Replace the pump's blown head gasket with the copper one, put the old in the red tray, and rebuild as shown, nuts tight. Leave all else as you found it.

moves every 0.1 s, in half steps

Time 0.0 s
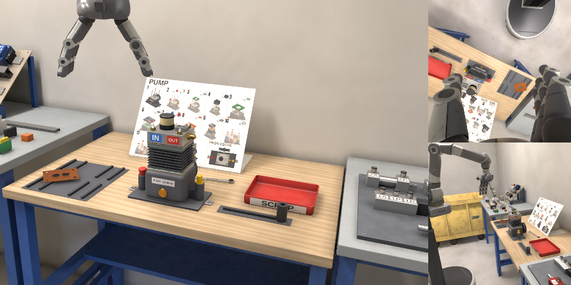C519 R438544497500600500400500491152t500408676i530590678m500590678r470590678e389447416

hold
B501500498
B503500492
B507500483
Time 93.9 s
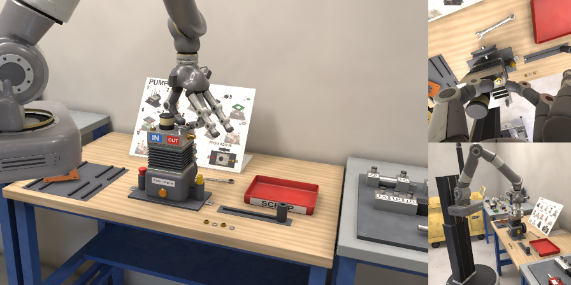C519 R482592544502600499578497438019t500477658i530625657m500520660r470625657e453457476

R503502532
R497498530
R490500526m500496499
R512500514m500494498
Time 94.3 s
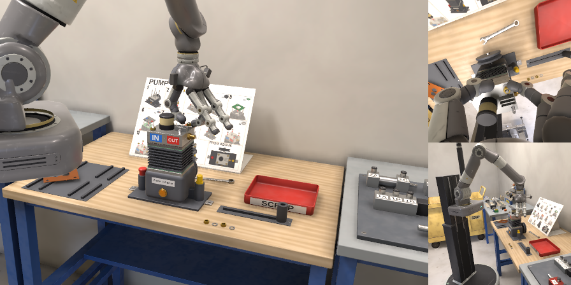C519 R482592550502600498578497438023t500478658i530625657m500524661r470625657e455460480

R542500495
R550500469
R533500452m500501500
R499498472
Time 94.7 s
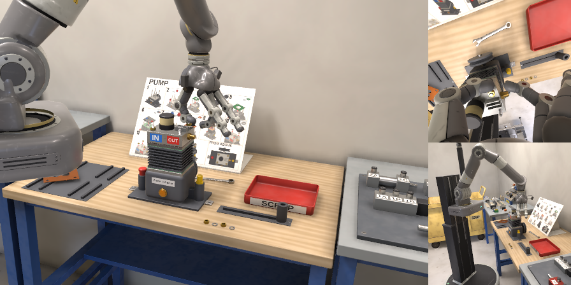C519 R490592545502600498578498438018t500478658i530625657m500519660r470625657e457460477

R471498496
R463502485
R466502469
R474500487
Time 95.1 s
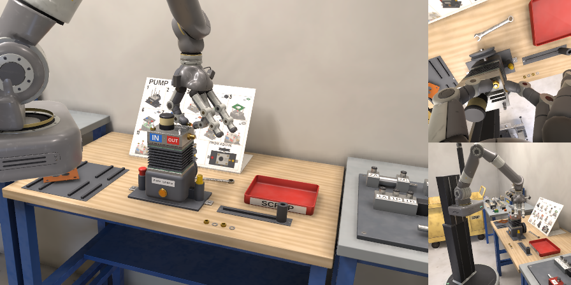C519 R484592542502600498578497438021t500476658i530625657m500520660r470625657e454457475

R481500521e502504507
R490502537
R503500532
R496498529
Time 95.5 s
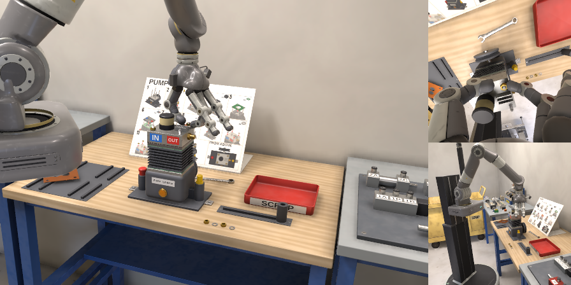C519 R483592548502600498578497438023t500478658i530625657m500523661r470625657e455459478

R488500525m500496499
R513500515m500494499
R542500495m500493498
R551500468m500497499
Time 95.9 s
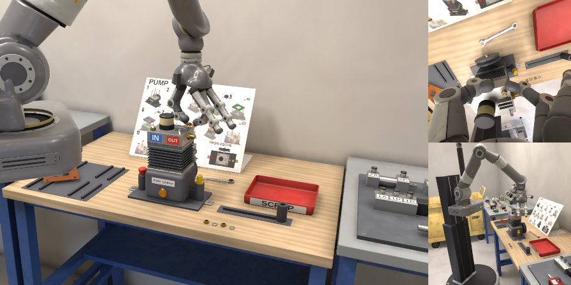C519 R486592550502600498578497438018t500478658i530625657m500519660r470625657e457461479

R533500452m500501500
R499498472
R470500497
R460502485
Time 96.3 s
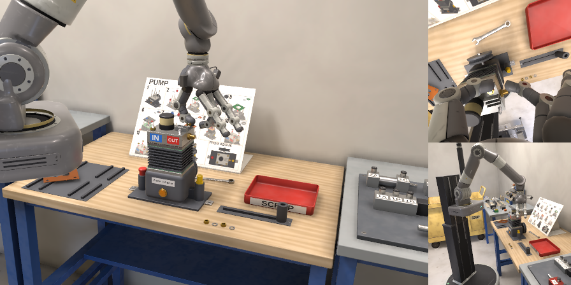C519 R488592545502600499578498437019t500477658i530625657m500520660r470625657e456459476

R468500470
R475500488
R481500521
R490502537
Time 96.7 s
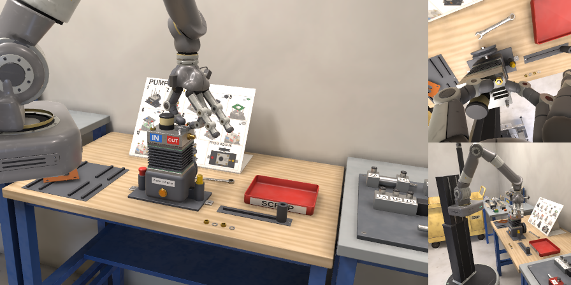C519 R482592544502600499578497438019t500477658i530625657m500520660r470625657e453457476

R502500534e516516515
R496498529
R490500523m500496499
R512500514m500494498
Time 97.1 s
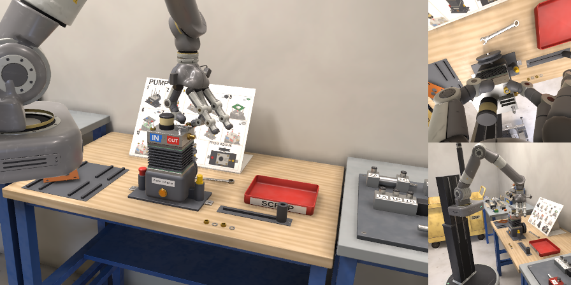C519 R482592551502600498578497438023t500478658i530625657m500524661r470625657e455460479

R542502495m500494498
R551500468
R533500452m500501500
R499498472
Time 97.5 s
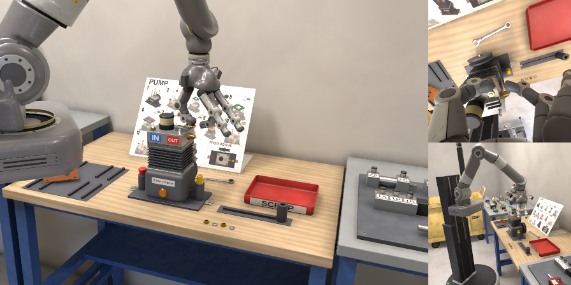C519 R490592545502600498578498438018t500478658i530625657m500519660r470625657e457460476

R471500496
R461502486
R469500469
R484500485499498499500
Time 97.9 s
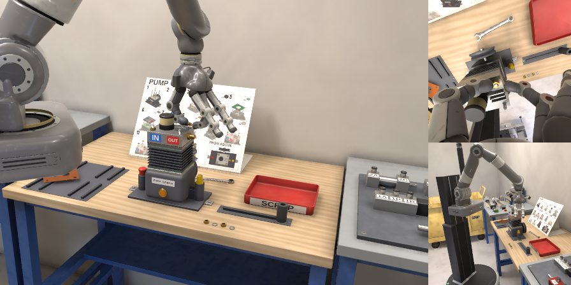C519 R484592542502600498578497438021t500476658i530625657m500520660r470625657e454458475

R498502517498498496500
R498504523497500497500t500502499
R498500509
hold
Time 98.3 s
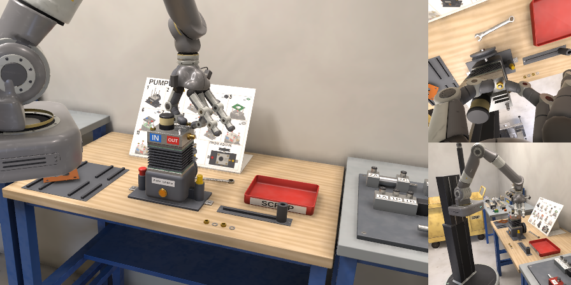C519 R484592545504600497578495438019t500478657i530625657m500520660r470625657e453458478

Rt500500501
R500500500500498500500t500503501m500496500
R500500500500492500500t500504500m500495500
R500500500500486500500t500504500m500495500
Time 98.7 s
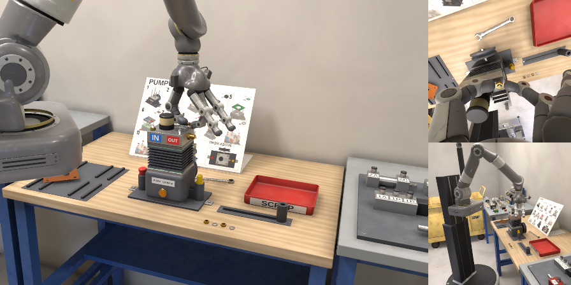C519 R484592545504600497580495440014t500480658i530625657m500517660r470625657e454458477

R500500500500490500500t500504500m500495500
Rt500498500m500495500
Rt500500499i500499501m500497498r500499501
Rt500504497i500494505m500492495r500494505
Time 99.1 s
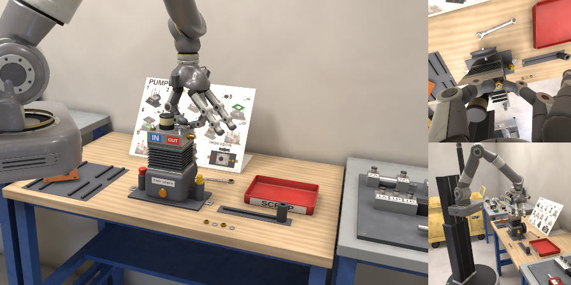C519 R484592545504600497583495444010t500480658i530624657m500514660r470625657e454458477

Rt500508496i500493506m500489493r500493506
Rt500508496i500492506m500489494r500492506
Rt500509496i500492506m500488494r500492506
R500498500i500492506r500492506
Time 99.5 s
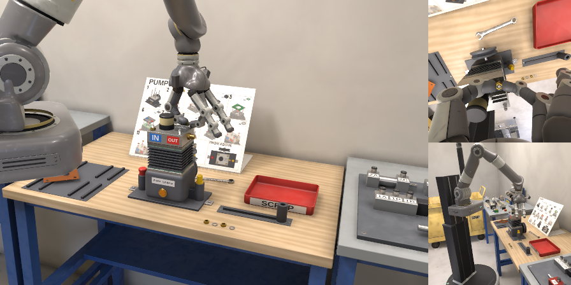C519 R484592545504600497583495444007t500483657i530615664m500513659r470615664e454458477

Ri500492505m500487494r500492505
R500496500i500492505m500487493r500492505
R500496500i500492505r500492505
R500494500i500492505r500492505e504500496
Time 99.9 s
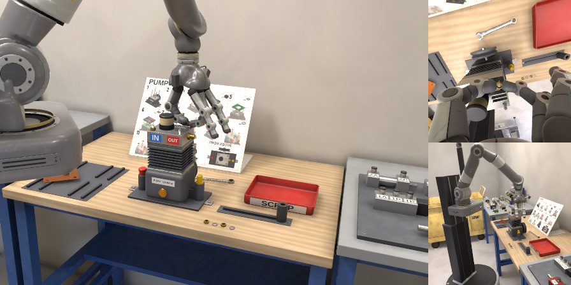C519 R484591545504600497583495444007t500483657i530605671m500513659r470606671e453458477

R500492500i500492504r500492504
R501490499
R500484500i500496502r500496502
R500478500i500496502r500496501
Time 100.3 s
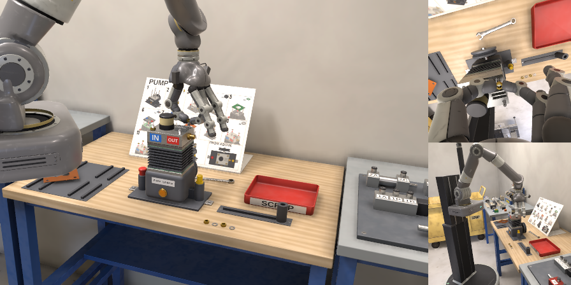C519 R484589545504600497582495444007t500483657i530598675m500513659r470598675e453457476

R500462500
R504448496500502500500
R517450475500512500500
R533468455500522500500
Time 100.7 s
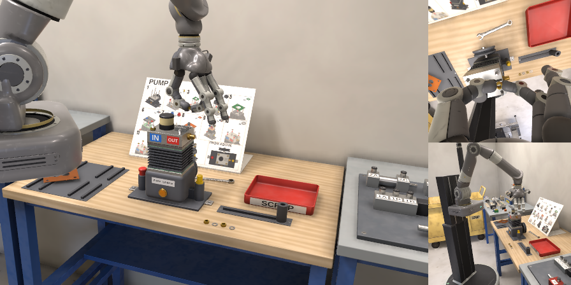C519 R485579543504600497580495440007t500483657i530595677m500513659r470594676e448453471

R546510441500528503500
R550548437500530503500
R551566438501532501500e539518487
R548566438501532501500
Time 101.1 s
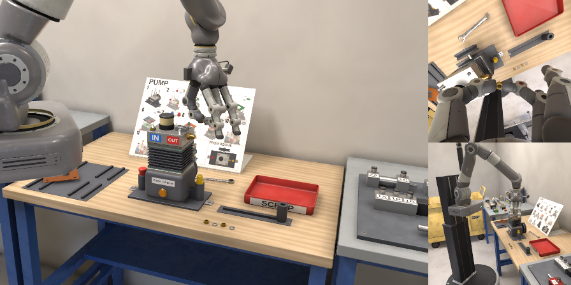C519 R496587529502600497564496424007t500483657i530595677m500513659r470594676e452455468

R547566437501530501500
R548566438503530500500
R548566438501532499500
R547564437501532499500
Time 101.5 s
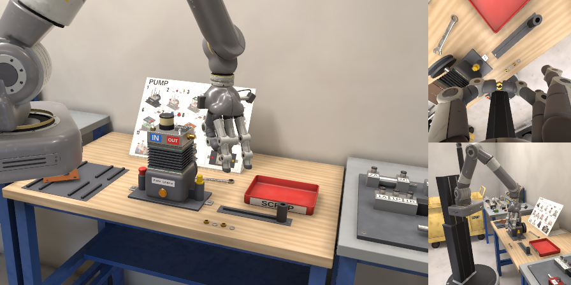C519 R506602515500600498544498410007t500483657i530594677m500513659r470594676e461460466

R545566439501530499500
R547568440501528499500e550538486
R543574444501526499500
R536582452503524500500
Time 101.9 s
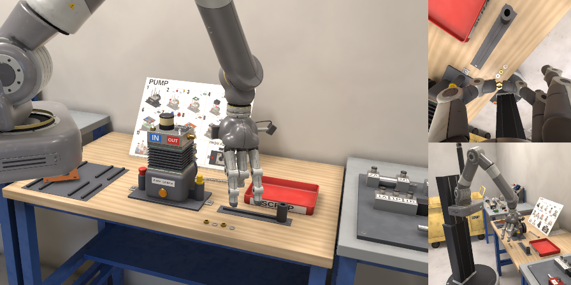C519 R516618501500600499523499403007t500483657i530594677m500513659r470594676e473469463

R527586465500518500500
R520588475499514499500
R511580485500508497500
R504564493
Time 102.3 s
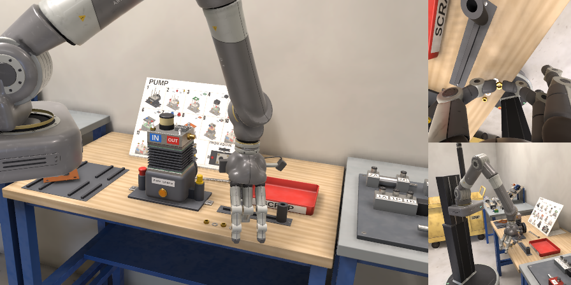C519 R521637495499600500512500401007t500483657i530594677m500513659r470594676e483481466

R500546500
R499530501
R500514500
R499504499500500500500
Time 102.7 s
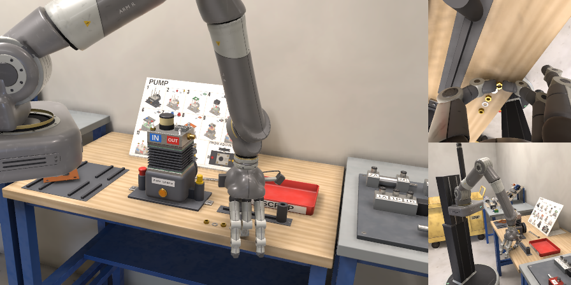C519 R521644495500600500512500401007t500483657i530594677m500513659r470594676e487487468

hold
hold
Rt500505498m500490495
Rt500502499m500496498
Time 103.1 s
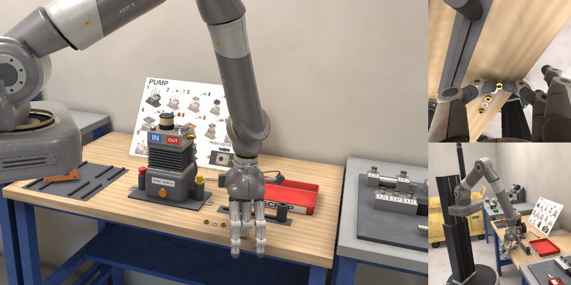C519 R521644495500600500512500401008t500483657i530594677m500514660r470594676e487487468

Rt500499500m500501500
Rt500498500m500502500
Rt500497500m500502500
hold
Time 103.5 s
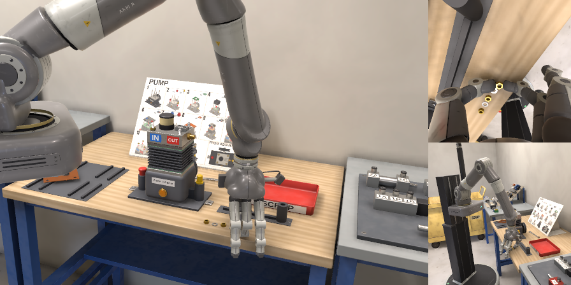C519 R521644495500600500512500401013t500480657i530594677m500516660r470594676e487487468

Ri500504498m500502500r500504498
Ri500513493r500512494
R500496500i500519490r500516492
R500482500i500519488m500501500r500520488
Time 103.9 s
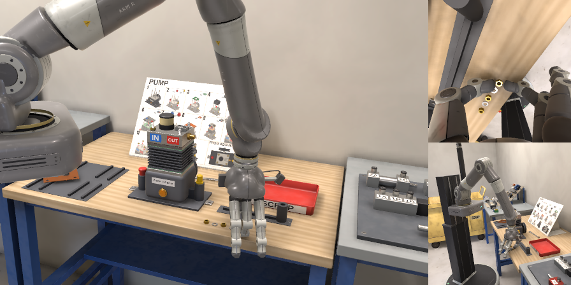C519 R521644495500600500512500401015t500479657i530611668m500518660r470608669e486486468

R500464500i500513490e489478482
R497444503i500506495r500512491
R495426509500498500500t500500501r500508494
R484412521500492500500r500506495
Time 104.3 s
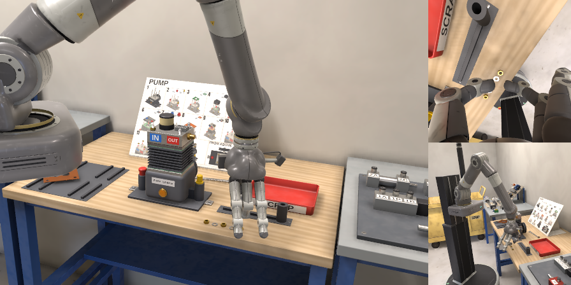C519 R520630496500600500513500401016t500479658i530616664m500518660r470623658e481478465

R476406532500488500500i500505496
R467410543500484503500i500505496
R459418554500480503500i500505496r500503497e450454495
R455424561499476501500i500505495e450460501
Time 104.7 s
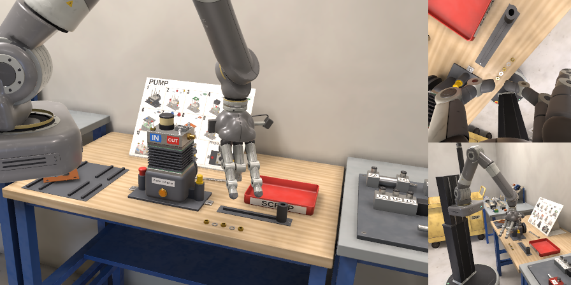C519 R512610507500600500527500404016t500479658i530621660m500518660r470622660e468465464

R450428563500476500500e454464506
R448430566501476501500i500504496e455468508
R449432567500476503500e457472509
R451432566499476501500e458478508
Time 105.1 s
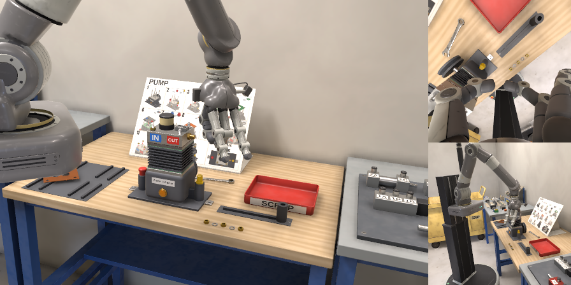C519 R501594522501600500544500410016t500479658i530621661m500518660r470622659e457457466

R451432566499474501500
R449430565501474501500
R451436566501476501500i500505496
R449462567500476503500
